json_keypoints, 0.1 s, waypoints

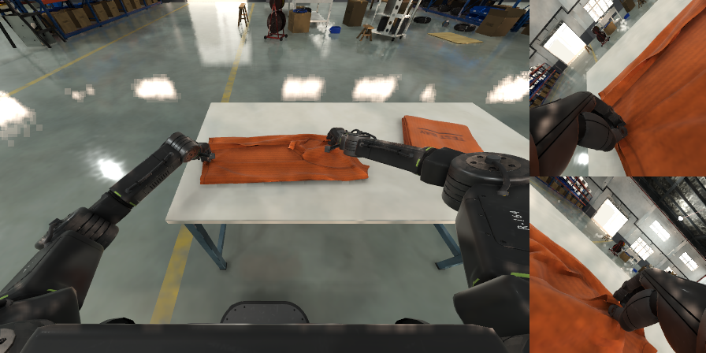R 732 -280 867, 41 0 -91, 91 0 41, 0, tips 15 40 101, 18 52 106, 3 50 105, -10 45 102, -24 47 92. L 640 230 849, 9 0 -100, -100 0 -9, 0, tips 17 -42 101, 18 -51 107, 4 -42 104, -11 -41 102, -24 -43 92. Base. Head 0 50. Camera 131 0 1358, 64 0 -77, 0 -100 0
{"right": {"points": [683.1, -279.9, 976.7, 722.8, -279.9, 863.0, 741.1, -279.8, 871.1], "thumb": [15.2, 40.0, 100.9], "index": [18.2, 52.2, 106.1], "middle": [2.9, 50.0, 105.5], "ring": [-10.2, 44.9, 102.4], "little": [-23.6, 46.9, 91.9]}, "left": {"points": [629.2, 230.4, 968.4, 629.6, 230.3, 848.0, 649.6, 230.4, 849.7], "thumb": [16.6, -41.9, 101.4], "index": [18.3, -50.9, 106.7], "middle": [4.2, -42.4, 103.8], "ring": [-10.8, -41.4, 102.4], "little": [-23.8, -43.5, 92.0]}, "base": [0.0, 0.0, 0.000], "head": [0.001, 0.872]}

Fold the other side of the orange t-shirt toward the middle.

{"right": {"points": [697.6, -280.3, 979.9, 729.7, -280.4, 862.6, 765.8, -280.3, 879.1], "thumb": [12.4, 22.8, 105.0], "index": [17.6, 52.7, 105.4], "middle": [3.3, 53.3, 105.0], "ring": [-10.2, 51.8, 102.4], "little": [-23.6, 54.0, 92.2]}, "left": {"points": [644.9, 230.7, 971.0, 639.5, 230.7, 849.9, 674.0, 230.7, 853.3], "thumb": [11.4, -24.6, 105.4], "index": [18.0, -50.1, 105.1], "middle": [3.0, -51.8, 105.6], "ring": [-10.8, -50.1, 101.6], "little": [-22.9, -51.3, 91.3]}, "base": [-0.1, 0.0, 0.000], "head": [0.005, 0.871]}
